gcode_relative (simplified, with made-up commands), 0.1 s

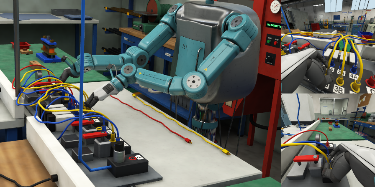R 636 -354 84, 60 -24 -76, -37 -93 0, 0, tips 17 35 106, 19 56 108, 6 43 74. L 607 -10 82, 42 -49 -77, -77 -64 -1, 0, tips 18 -35 107, 19 -56 108, 7 -43 74. Base. Camera 1218 1559 633, -46 -84 -28, -88 46 6

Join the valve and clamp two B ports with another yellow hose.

T1 G91 G1 X-0.5 Y0.3 Z-0.3 A0.0 B0.0 C0.0 S0.3
T1 M100 (index) 0.2 -1.4 0.1
T2 M100 (thumb) 0.0 -1.2 0.1
T2 M100 (index) -0.5 -2.1 0.3
